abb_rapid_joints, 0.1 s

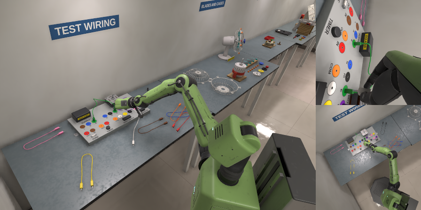R joints -45 129 87 -19 82, 618 -549 118, 34 -67 -66, 91 40 6, 1, tips 16 35 124, 17 57 125, 7 45 62, -11 44 55. Torso joints 499. Base. Camera 240 449 957, 11 -79 -61, -98 -20 9
MoveAbsJ [-45.0,128.7,86.8,-18.7,81.5], vmax, fine, tool0;
g_MoveTo 1.0;
Set_thumb [16.3,35.1,124.2];
Set_index [16.7,56.9,124.9];
Set_middle [6.5,45.3,62.4];
Set_ring [-10.5,43.8,55.0];
Set_torso [498.6];
Set_base [0.0,0.0,0.0];

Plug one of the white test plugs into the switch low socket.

MoveAbsJ [-44.9,128.6,86.9,-18.7,81.4], vmax, fine, tool0;
g_MoveTo 0.0;
Set_thumb [17.3,47.1,120.2];
Set_index [18.4,45.0,120.3];
Set_ring [-10.5,43.9,54.9];
Set_torso [481.4];
